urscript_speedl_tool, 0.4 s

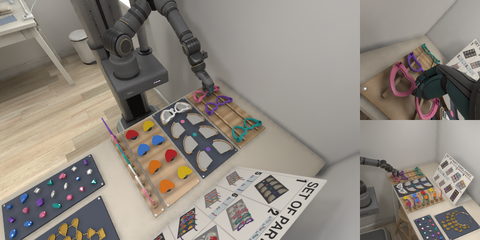R 117 578 567, 1 100 -1, 59 -1 -80, 7, tips 12 32 105, 20 51 105, 5 52 105. Base. Camera 1434, -1 82 57, 100 2 0

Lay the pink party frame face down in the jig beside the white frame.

speedl(in_tool([-0.189, 0.086, -0.019, 0.00, 0.00, 0.00]), a=5)
rq_move(255)
set_thumb([0.000, 0.000, 0.000])
set_index([0.000, 0.000, 0.000])
set_middle([0.000, 0.000, 0.000])
set_base([0.000, 0.000, 0.000])
